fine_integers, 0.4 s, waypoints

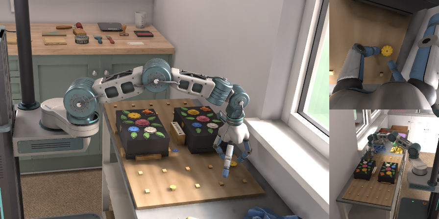R 679 -248 61, 12 8 -99, 83 -56 5, 40, tips 0 -30 158, 124 0 138, 0 29 158, -124 0 138. Base. Camera 45 -1431 837, 26 87 -42, 96 -26 7
67918,-24804,6070,-27480,-14715,-2246,3979,0,-2957,15785,12398,0,13818,0,2923,15758,-12368,0,13847,0,0,0

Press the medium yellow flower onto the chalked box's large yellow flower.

68875,-23913,5018,-27484,-14697,-2218,3984,0,-3014,15775,12352,0,13796,0,2831,15752,-12368,0,13791,0,1,6
